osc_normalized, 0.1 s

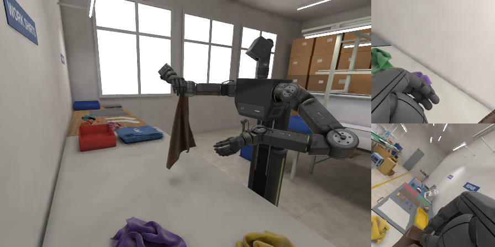R 579 -18 443, 3 50 -87, 4 87 50, 0, tips 16 37 103, 17 49 106, 3 45 104, -10 41 103, -24 43 92. L 478 140 226, 61 -72 -34, -76 -65 -1, 34, tips 13 -16 105, 18 -63 105, 3 -63 105, -10 -63 102, -24 -65 92. Base. Camera 987 729 514, -49 -84 -24, -87 49 3

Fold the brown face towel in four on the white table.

[0.000, 0.000, 0.000, 0.000, 0.000, 0.000, 1.00, 0.000, 0.000, 0.000, 0.000, 0.000, 0.000, 0.000, 0.000, 0.000, 0.000, 0.000, 0.000, 0.000, 0.000, 0.000, 0.000, 0.000, 0.000, 0.000, 0.000, 0.000, 0.14, 0.000, 0.000, 0.000, 0.000, 0.000, 0.000, 0.000, 0.000, 0.000, 0.000, 0.000, 0.000, 0.000, 0.000, 0.000, 0.000, 0.000, 0.000]
